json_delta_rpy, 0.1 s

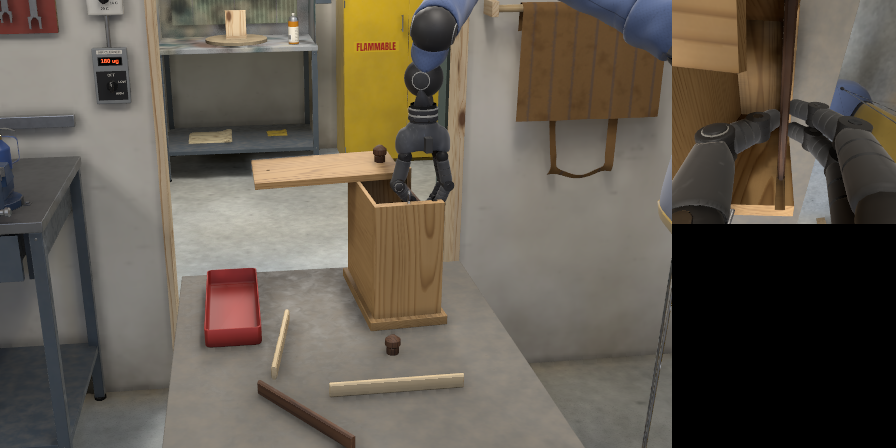R 629 -203 219, -1 1 -100, -97 -25 0, 5, tips 0 -14 176, 15 13 177, -15 13 178. Base. Camera 668 1509 797, 8 -94 -34, -100 -8 -1

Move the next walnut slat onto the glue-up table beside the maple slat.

{"arm": {"position": {"x": -0.3, "y": 0.4, "z": 19.6}, "grip": 0.00}}
